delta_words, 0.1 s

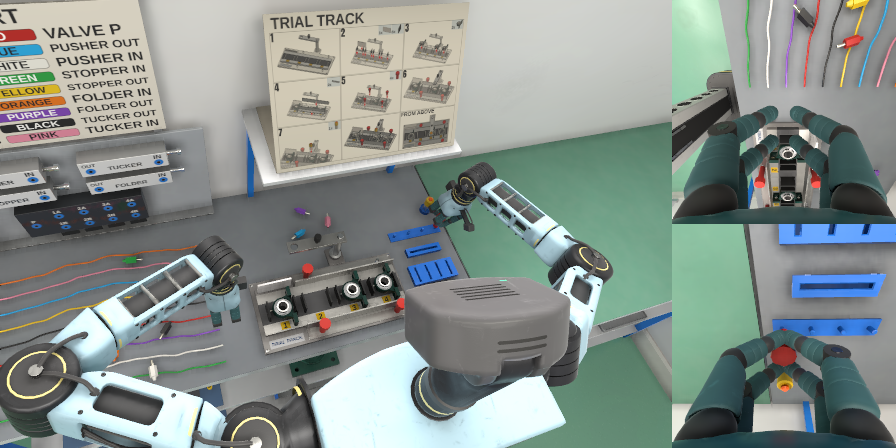R 459 1042 699, -3 99 13, -95 1 -30, 0, tips 19 -4 129, 19 5 130, -19 5 130, -19 -5 130. L -92 959 366, 0 100 0, -29 0 96, 11, tips 19 14 131, 19 -14 131, -19 -14 131, -19 14 131. Base. Camera 1107, 13 84 52, 99 -15 0

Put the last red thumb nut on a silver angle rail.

R left 37 up 11 near 24 tipaway 1 ccw 5 tipright 2t500524484i500463470m500465471r500537471 L right 0t500500500i500500500m500501500r500500500 B500500500
